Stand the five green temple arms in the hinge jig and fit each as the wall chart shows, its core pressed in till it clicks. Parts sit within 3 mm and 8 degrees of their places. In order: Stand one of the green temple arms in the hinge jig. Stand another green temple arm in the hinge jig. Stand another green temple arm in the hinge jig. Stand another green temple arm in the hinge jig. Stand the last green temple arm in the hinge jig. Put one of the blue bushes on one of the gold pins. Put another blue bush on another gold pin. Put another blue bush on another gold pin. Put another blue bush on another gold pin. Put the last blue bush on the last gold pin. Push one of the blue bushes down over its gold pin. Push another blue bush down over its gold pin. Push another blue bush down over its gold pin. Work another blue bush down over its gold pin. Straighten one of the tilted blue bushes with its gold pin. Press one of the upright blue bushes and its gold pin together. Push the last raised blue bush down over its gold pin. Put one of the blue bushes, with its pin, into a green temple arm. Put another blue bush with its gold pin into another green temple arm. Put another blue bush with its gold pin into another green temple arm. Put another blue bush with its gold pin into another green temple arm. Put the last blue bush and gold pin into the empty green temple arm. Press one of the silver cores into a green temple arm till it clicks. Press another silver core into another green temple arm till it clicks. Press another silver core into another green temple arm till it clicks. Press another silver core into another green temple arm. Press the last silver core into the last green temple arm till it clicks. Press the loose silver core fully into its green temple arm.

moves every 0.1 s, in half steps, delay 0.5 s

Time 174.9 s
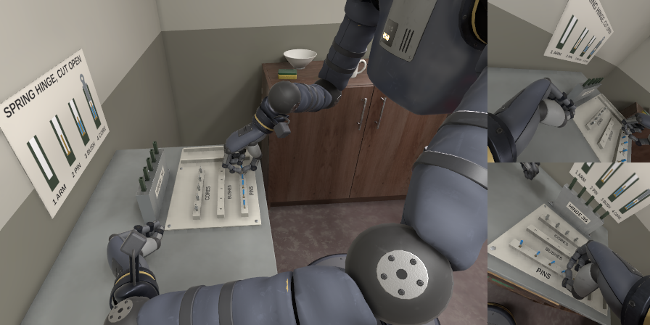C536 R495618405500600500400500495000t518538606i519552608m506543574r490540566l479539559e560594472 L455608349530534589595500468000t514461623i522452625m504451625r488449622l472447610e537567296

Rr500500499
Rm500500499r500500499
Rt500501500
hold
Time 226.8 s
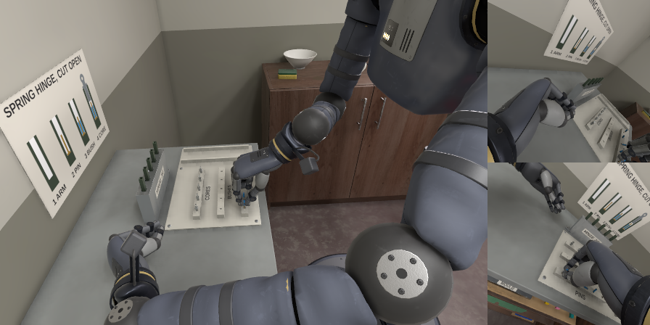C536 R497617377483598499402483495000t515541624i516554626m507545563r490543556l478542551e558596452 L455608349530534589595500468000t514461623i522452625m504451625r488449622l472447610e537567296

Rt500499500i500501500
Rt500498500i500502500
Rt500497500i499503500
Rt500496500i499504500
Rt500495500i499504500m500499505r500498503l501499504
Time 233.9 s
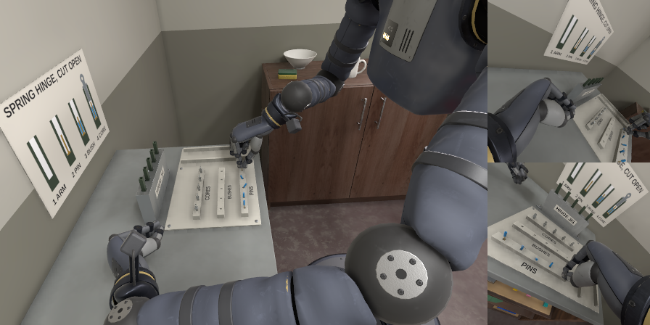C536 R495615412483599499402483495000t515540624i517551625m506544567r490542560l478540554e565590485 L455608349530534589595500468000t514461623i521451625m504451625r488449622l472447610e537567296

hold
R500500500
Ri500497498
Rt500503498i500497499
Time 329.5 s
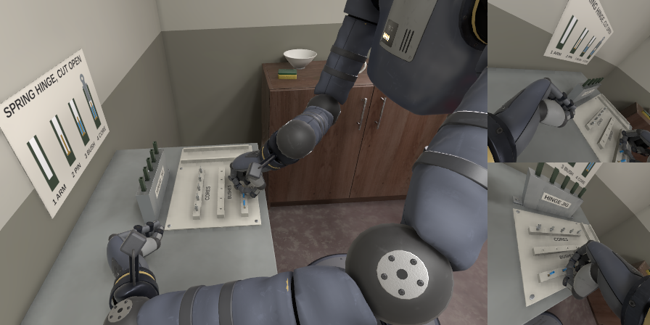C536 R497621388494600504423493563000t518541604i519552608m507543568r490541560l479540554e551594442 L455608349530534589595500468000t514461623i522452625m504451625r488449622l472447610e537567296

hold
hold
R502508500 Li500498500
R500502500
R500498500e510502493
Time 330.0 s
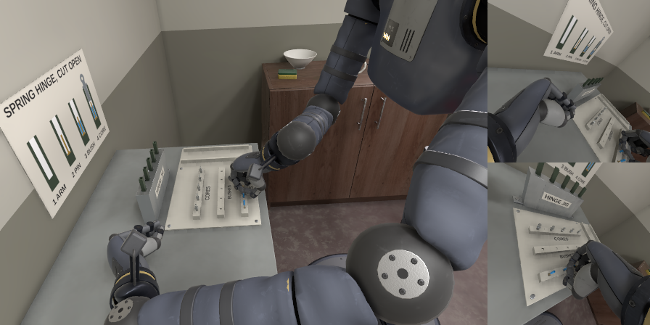C536 R497621387494600504423493563000t518541603i519553608m507543568r490541560l479540554e551594441 L455608349530534589595500468000t514461623i522452625m504451625r488449622l472447610e537567296

R500496500e514504491
R500494500e512502493
R500494500e508502496
R500496500496500496500e502500500
R498498502494500492500e496500502
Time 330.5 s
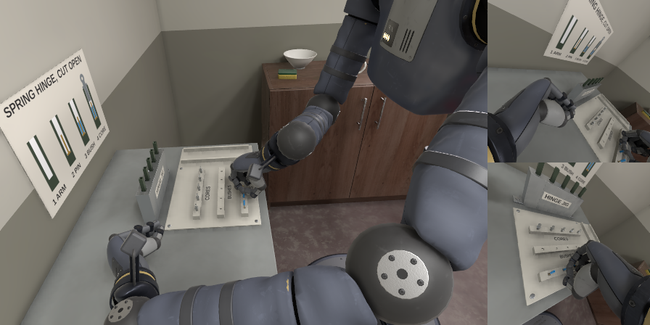C536 R497620388494600505423493563000t518541604i519552608m507543568r490541560l479540554e552594441 L455608349530534589595500468000t514461623i521452625m504451625r488449622l472447610e537567296

R496498502494500492500
R498500502496500494500
hold
hold
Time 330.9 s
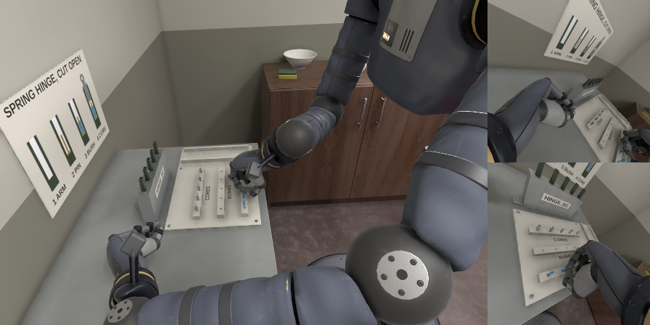C536 R497620387495600504423494563000t518540605i519552608m507543568r490541560l479540554e553594440 L455608349530534589595500468000t514461623i521452625m504451625r488449622l472447610e537567296

hold
hold
hold
hold
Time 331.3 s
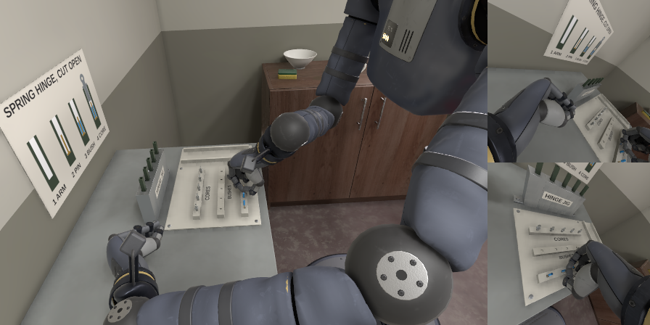C536 R497619388500600500423500563000t518540605i519552608m507543568r490541560l479540554e553594440 L455608349530534589595500468000t514461623i521452625m504451625r488449622l472447610e537567296

hold
R500502498 Li501497500
Re494498504
R502502500
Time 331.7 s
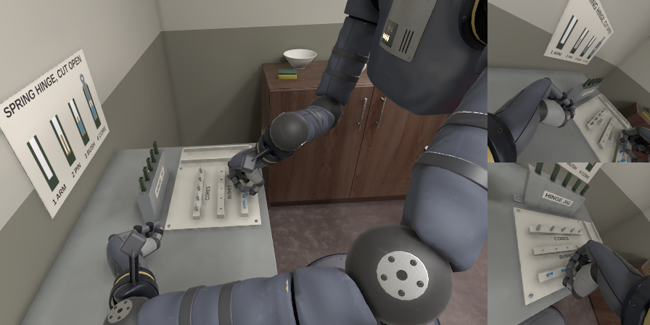C536 R497619388500600500423500563000t518540605i519552608m507543568r490541560l479540554e553594440 L455608349530534589595500468000t514461623i521452625m504451625r488449622l472447610e537567296

R502506502e492498508
R500508502e490498509
R500510502e496500506
R502512500e502502504
R502512500
R502514500
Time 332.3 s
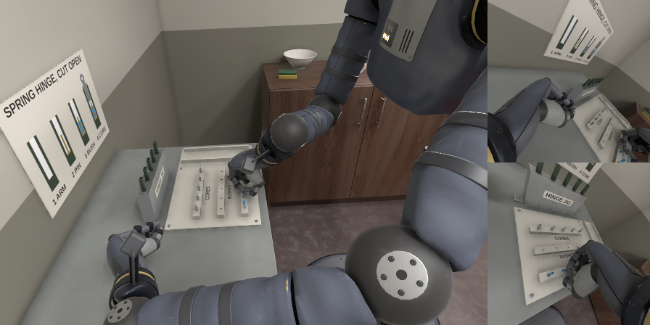C536 R497620387500600500423500563000t518540605i519552608m507543568r490541560l479540554e551594441 L455608349530534589595500468000t514461623i522452625m504451625r488449622l472447610e537567296

Li500498500
hold
hold
hold
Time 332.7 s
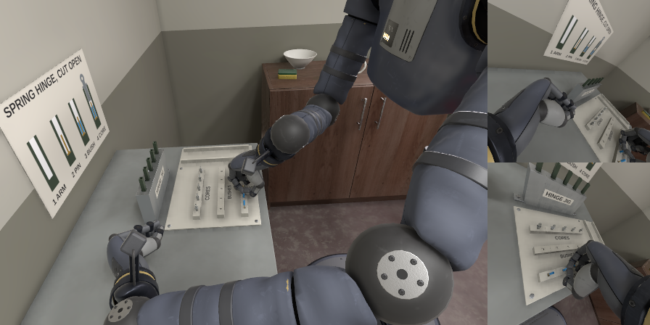C536 R497621387499600500423500564000t518541604i519552608m507543568r490541560l479540554e551594442 L455608349530534589595500468000t514461623i522452625m504451625r488449622l472447610e537567296

hold
R500508500
R500502500
R500498500
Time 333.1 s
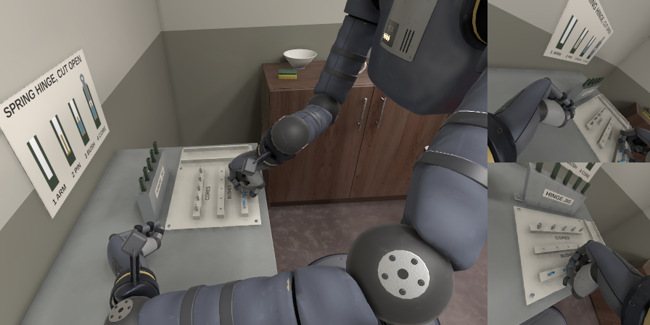C536 R497621387499600500423500564000t518541603i519552608m507543568r490541560l479540554e551594442 L455608349530534589595500468000t514461623i522452625m504451625r488449622l472447610e537567296

R500496500e506500494
R500494500e510502493
Re506502494
R500498500
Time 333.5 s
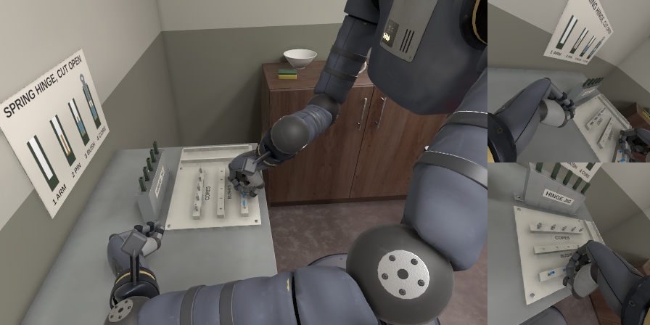C536 R497621387500600500423500563000t518541604i519552608m507543568r490541560l479540554e551594442 L455608349530534589595500468000t514461623i522452625m504451625r488449622l472447610e537567296

hold
R500500498
hold
hold
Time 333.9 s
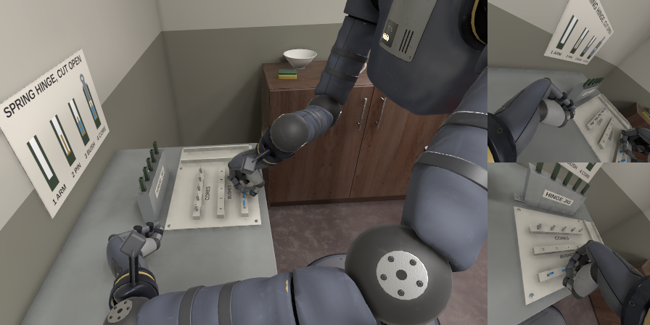C536 R497620387500600500423500563000t517540605i519552608m507543568r490541560l479540554e552594441 L455608349530534589595500468000t514461623i522452625m504451625r488449622l472447610e537567296

hold
hold
hold
hold
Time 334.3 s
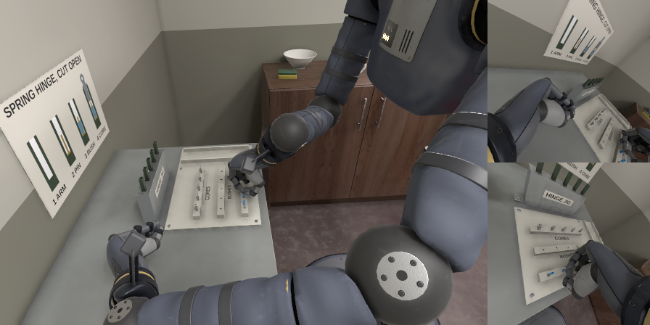C536 R497620387500600500423500563000t517540605i519552608m507543568r490541560l479540554e552594440 L455608349530534589595500468000t514461623i522452625m504451625r488449622l472447610e537567296

R500498500
hold
hold
R500500498
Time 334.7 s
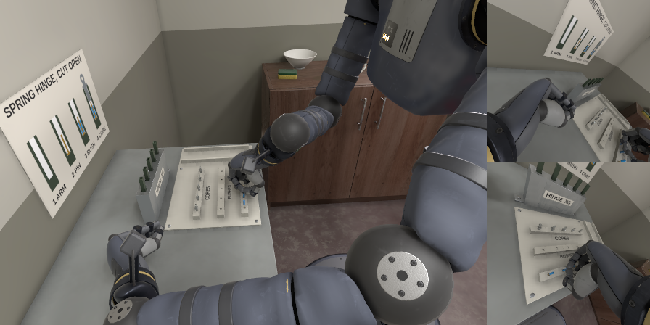C536 R497620387500600500423500563000t517540605i519552608m507543568r490541560l479540554e552594440 L455608349530534589595500468000t514461623i522452625m504451625r488449622l472447610e537567296

R502502498
R502504500
R500506502e496498506
R500508502e490496509
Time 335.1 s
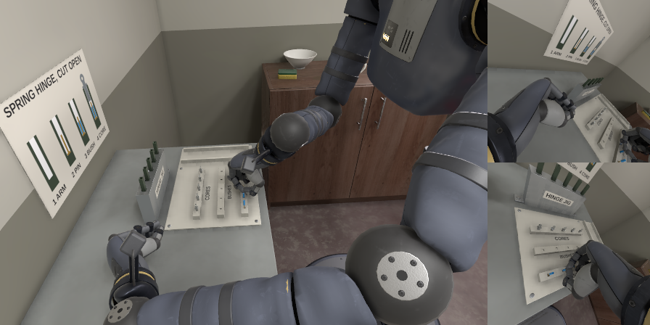C536 R497619387500600500423500563000t517540605i519552608m507543568r490541560l479540554e552594440 L455608349530534589595500468000t514461623i522452625m504451625r488449622l472447610e537567296

R500510502e490498509
R502512502e492500508
R502514500
R502516502
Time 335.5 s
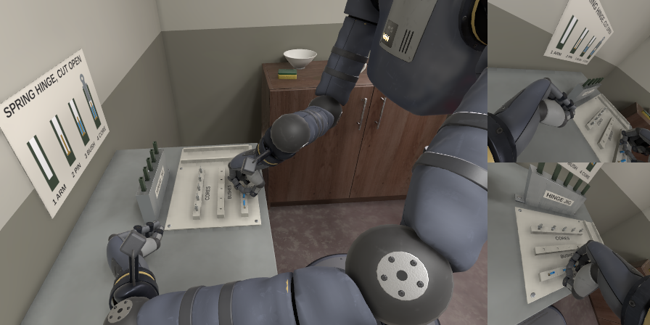C536 R497620387500600500423500563000t517540605i519551607m507543568r490541560l479540554e552594440 L455608349530534589595500468000t514461623i522452625m504451625r488449622l472447610e537567296

Ri500499500
Rt500500501
hold
Ri500499501
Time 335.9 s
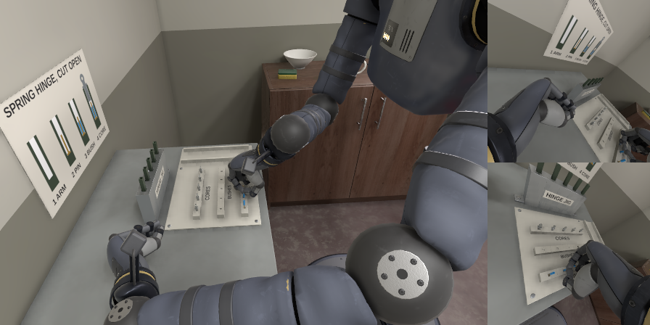C536 R497620387499600500423500563000t517540604i519551606m507543568r490541560l479540554e550593442 L455608349530534589595500468000t514461623i522452625m504451625r488449622l472447610e537567296

hold
hold
R502516502
R504520502
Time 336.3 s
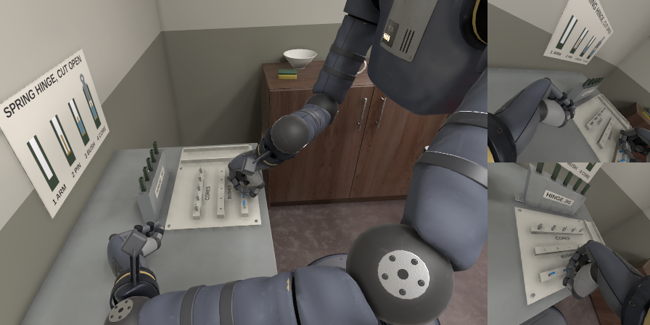C536 R497620387499600500423500563000t517541603i519552606m507543568r490541560l479540554e550594442 L455608349530534589595500468000t514461623i522452625m504451625r488449622l472447610e537567296

R504522502i500500501
R504524502t500499502
R504526504
R504528504
R502524504
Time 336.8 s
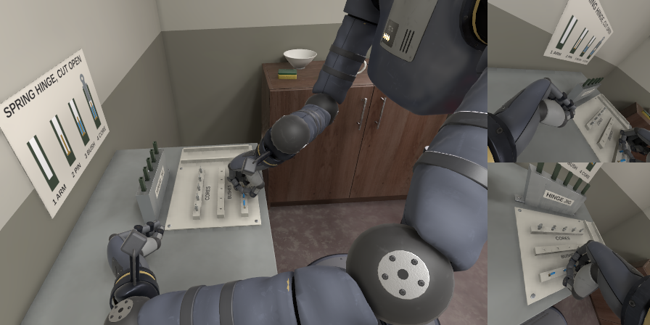C536 R497621387499600499423500563000t517541603i520552605m507543568r490541560l479540554e550594442 L455608349530534589595500468000t514461623i522452625m504451625r488449622l472447610e537567296

R502524504t500498505i500497500
hold
Ri501496499
Ri501495498
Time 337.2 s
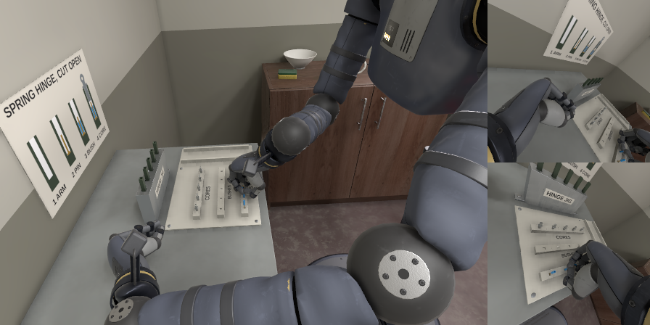C536 R497622387499600499423500563000t518543600i519554607m507543568r490541560l479540554e551594442 L455608349530534589595500468000t514461623i522452625m504451625r488449622l472447610e537567296

Rt500497507
R500520502
R500516502
R500510502
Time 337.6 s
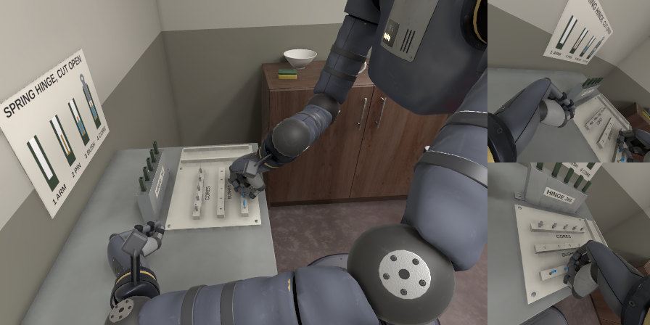C536 R498622387499600499423500563000t518545598i519555609m507543568r490541560l479540554e551594442 L455608349530534589595500468000t514461623i522452625m504451625r488449622l472447610e537567296

R500506502
R500502500
R500498500
R498496500
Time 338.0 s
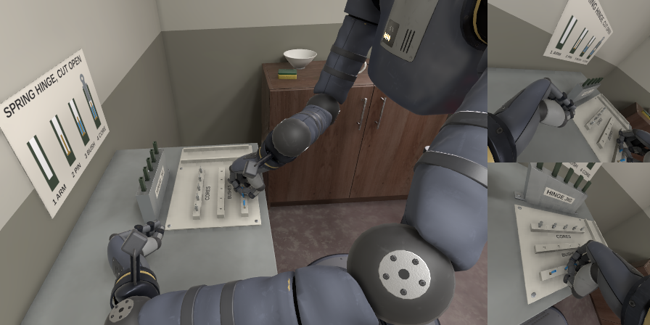C536 R498622387499600499423500563000t519546598i519555609m507543568r490541560l479540554e551594442 L455608349530534589595500468000t514461623i522452625m504451625r488449622l472447610e537567296

R498494502
R498494502e510502493
R498492500e513502489 Li500498500
R502492498e510502491
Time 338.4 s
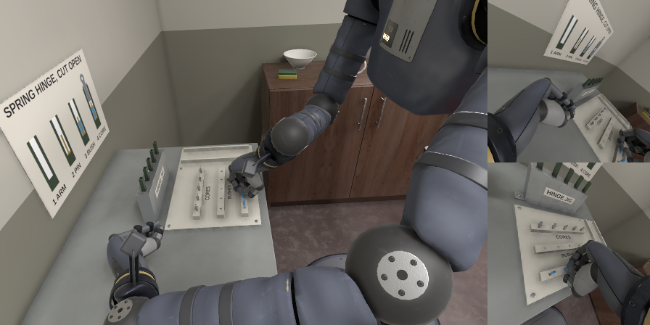C536 R497621387500600500423500563000t519545601i519554609m507543568r490541560l479540554e550594442 L455608349530534589595500468000t514461623i522452625m504451625r488449622l472447610e537567296

hold
hold
hold
hold
